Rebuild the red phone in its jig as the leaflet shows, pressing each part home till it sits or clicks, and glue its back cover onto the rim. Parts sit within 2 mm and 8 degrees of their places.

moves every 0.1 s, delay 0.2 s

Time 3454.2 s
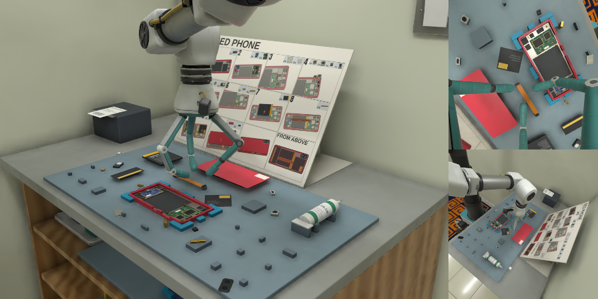C520 R488598459498599490403500525040t500474667i523513667m477513668e508494381

R495500502499480505500
R494501502500480506500
R494500503500480506500
R494500503500480506500
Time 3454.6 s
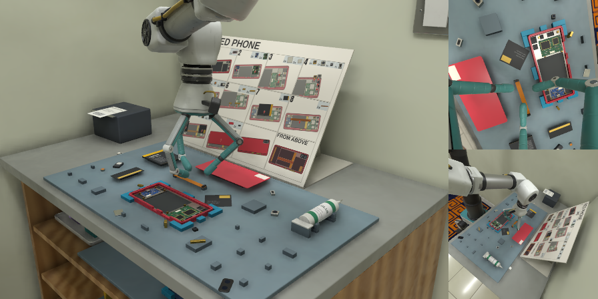C520 R487598460494599488400494502040t500474667i523513667m477513668e507492384

R494500503500480506500
R495501502500480506500
R495501502501480506500
R495500502501480506500
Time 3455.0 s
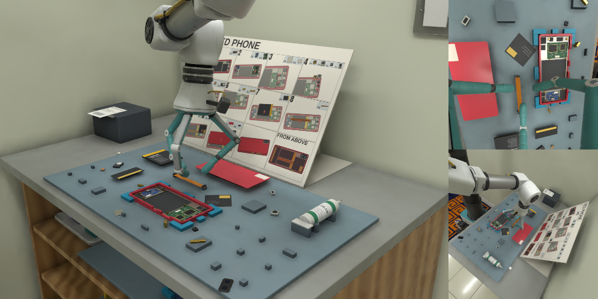C520 R485598461490598486403487479040t500474667i523513667m477513668e507492386

R494500502501480506500
R494500502501480506500
R494500502501480506500
R495500502502480506500
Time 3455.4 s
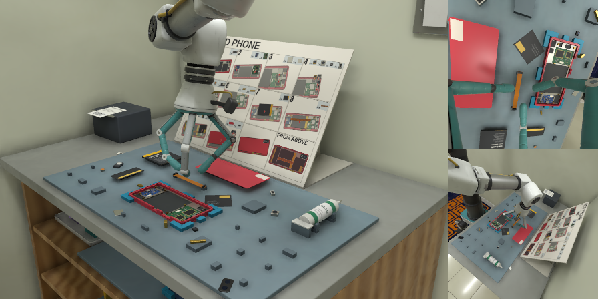C520 R483598462486598484412481457040t500474667i523513667m477513668e506491388

R495500502502482506500e497498510
R495501501502485505500
R496501501501489504500
hold
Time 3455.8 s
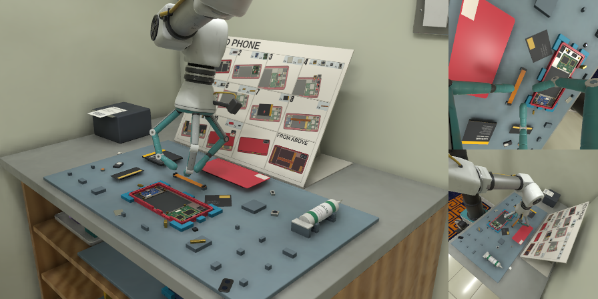C520 R482598462483597482425476438040t500474667i523513667m477513668e505491390

R498500500500497501500
hold
hold
hold
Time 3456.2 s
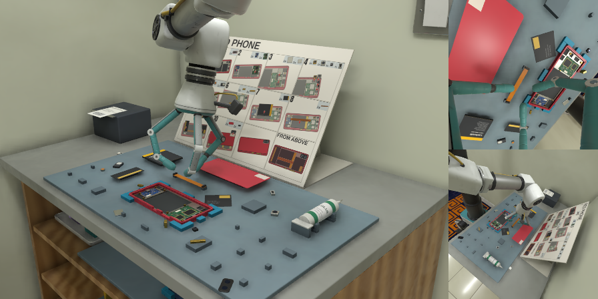C520 R481598463482597482431474432040t500474667i523513667m477513668e505491391

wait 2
R498505499
R498510499
R498514499
R498514499
R498511499
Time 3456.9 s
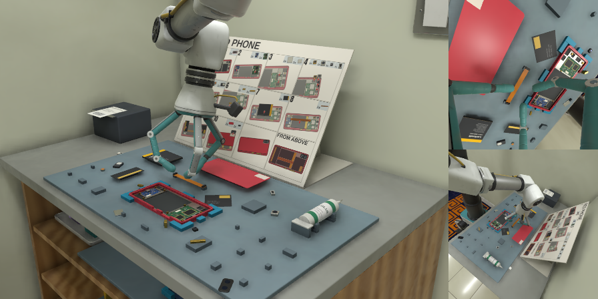C520 R481600462482597482431474432040t500474667i523513667m477513668e505491391

R497507498
R496504497
R496502497
R496501496
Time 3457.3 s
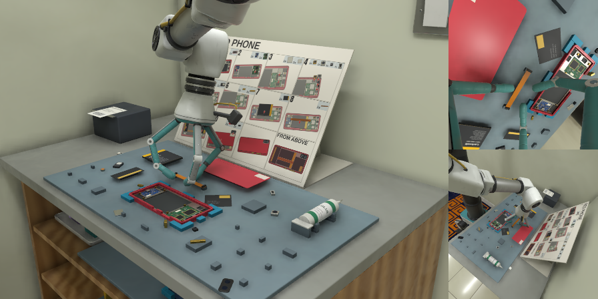C520 R481603462482597482431474432040t500474667i523513667m477513668e504493392

R496500497
hold
hold
hold
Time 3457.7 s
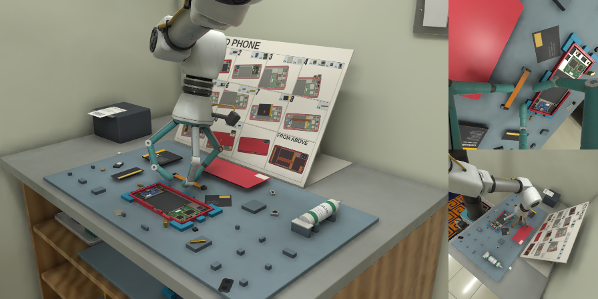C520 R480604461482597482431474432040t500474667i523513667m477513668e504494391

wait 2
R498499499
R498498498
R497498498
R497498498
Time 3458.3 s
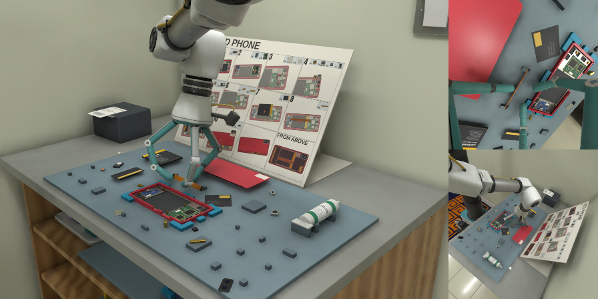C520 R480604461482597482431474432040t500474667i523513667m477513668e504494391

R496499498
R496499497
R496500497
R496500496
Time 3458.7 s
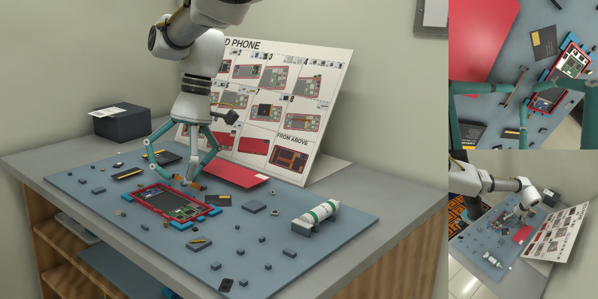C520 R479603461482597482431474432040t500474667i523513667m477513668e504493390

R496500497
R496500497
R495500497
hold
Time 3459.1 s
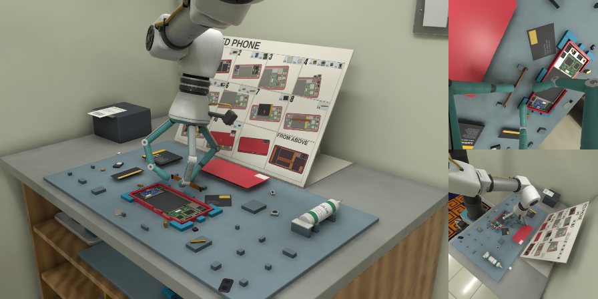C520 R478603460482597482431474432040t500474667i523513667m477513668e505493389

hold
hold
R498500499
hold
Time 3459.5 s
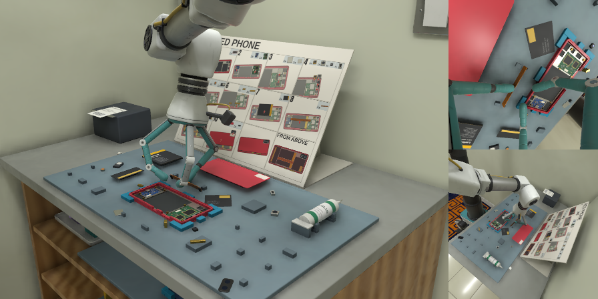C520 R478603459482597482431474432040t500474667i523513667m477513668e505493389

hold
hold
R499501499
R498501499
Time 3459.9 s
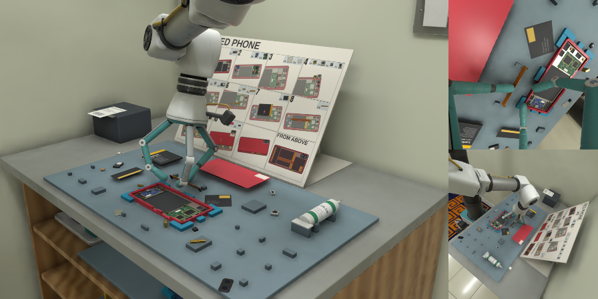C520 R477603459482597482431474432040t500474667i523513667m477513668e505493389

R497500498
R497500497
R497500497
hold
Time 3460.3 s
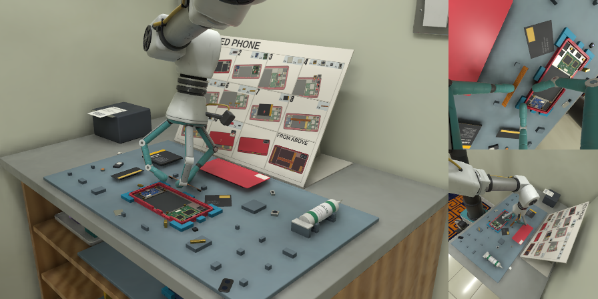C520 R477603459482597482431474432040t500474667i523513667m477513668e505494389

hold
R498500499
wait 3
R500497501
R501494503
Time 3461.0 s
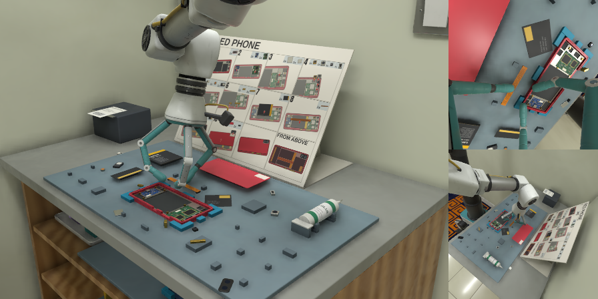C520 R477603458482597482431474432040t500474667i523513667m477513668e505494388

R503493505
R504495506
R503497505
hold
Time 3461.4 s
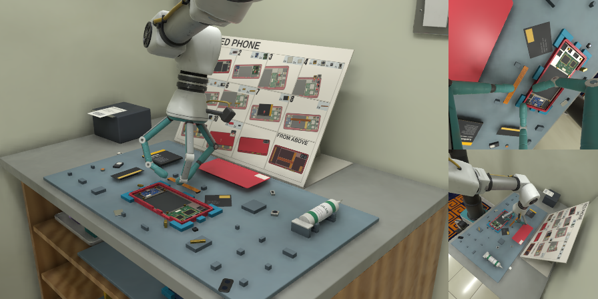C520 R478601459482597482431474432040t500474667i523513667m477513668e505493388

hold
hold
hold
R497498497501497500500t500505500i496497500m504498500
R493496494502493500500
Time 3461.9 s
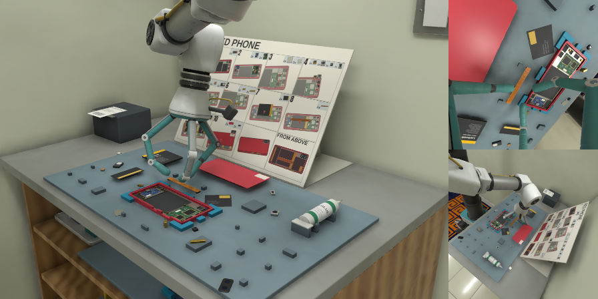C520 R479600460482597482431474432040t500474667i523513667m477513668e505492389

R487496487505484500500t500505500i496498500m504498500
R481497480508477500500t500501500i499500500
R476499475509470500500t500503498i496498498m504497498e509495480
R474500472510467500500t500501500i499500500m501500500
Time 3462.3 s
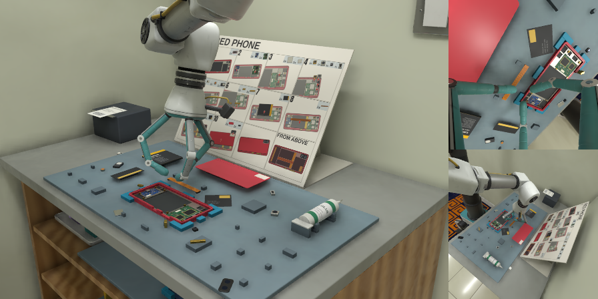C520 R477599458484597483439476425029t500480667i518510667m482511667e506492388

R472500472509466499500t500502499i497498499m503498499
R472500472509466499500t500500501i500500501m500500501
R472500472508466498500t500501500i498499500m502499500
R473500472508465498500t500500501i501500501m499500501
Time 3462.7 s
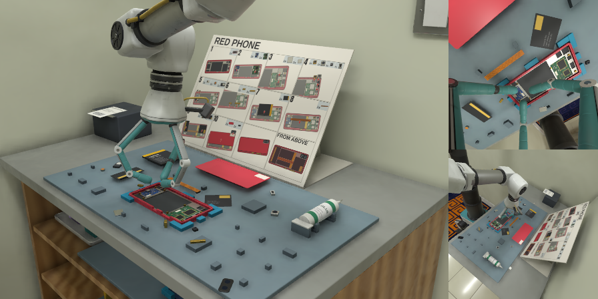C520 R469599450489599489471486405024t500481666i516509667m484509667e509491380

R473501473508466497500
R474501473507467497500
R477501476505471497500
R481501480504476497500
